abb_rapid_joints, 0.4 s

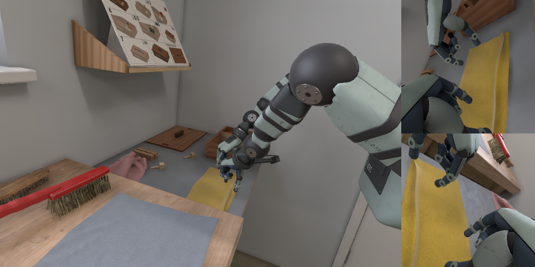R joints 134 10 3 104 -19 -6 -47, 536 -136 871, 0 -1 -100, 69 73 -1, 28, tips 12 12 105, 13 67 105, 5 37 63, -8 34 55. L joints 125 10 45 110 23 10 -34, 483 -18 870, 0 0 -100, -76 65 0, 27, tips 12 -12 105, 13 -67 105, 6 -36 62, -8 -34 56. Torso joints 664. Base. Camera 361 642 1259, 33 -89 -32, -92 -38 10
T_ROB_R: MoveAbsJ [134.1,9.6,3.5,103.6,-19.2,-6.4,-46.9], vmax, fine, tool0;
T_ROB_R: g_MoveTo 28.0;
T_ROB_R: Set_thumb [12.3,11.6,104.6];
T_ROB_R: Set_index [12.7,67.4,105.5];
T_ROB_R: Set_middle [5.4,37.0,62.7];
T_ROB_R: Set_ring [-8.4,33.8,55.3];
T_ROB_L: MoveAbsJ [125.2,10.1,45.0,110.3,22.8,9.8,-33.8], vmax, fine, tool0;
T_ROB_L: g_MoveTo 27.4;
T_ROB_L: Set_thumb [12.3,-11.6,104.6];
T_ROB_L: Set_index [12.5,-67.0,105.4];
T_ROB_L: Set_middle [5.6,-36.3,62.2];
T_ROB_L: Set_ring [-8.5,-33.9,55.5];
Set_torso [663.8];
Set_base [0.0,0.0,0.0];

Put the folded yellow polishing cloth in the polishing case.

T_ROB_R: MoveAbsJ [119.2,7.2,7.5,75.0,-31.6,-32.7,-60.1], vmax, fine, tool0;
T_ROB_R: g_MoveTo 28.3;
T_ROB_R: Set_thumb [12.5,11.8,104.6];
T_ROB_R: Set_index [12.7,67.6,105.5];
T_ROB_R: Set_middle [5.4,37.0,62.8];
T_ROB_R: Set_ring [-8.4,33.8,55.4];
T_ROB_L: MoveAbsJ [118.7,6.5,42.9,96.7,9.6,-6.5,-58.7], vmax, fine, tool0;
T_ROB_L: g_MoveTo 27.7;
T_ROB_L: Set_thumb [12.4,-11.4,104.6];
T_ROB_L: Set_index [12.6,-67.2,105.5];
T_ROB_L: Set_middle [5.6,-36.3,62.3];
T_ROB_L: Set_ring [-8.5,-34.0,55.3];
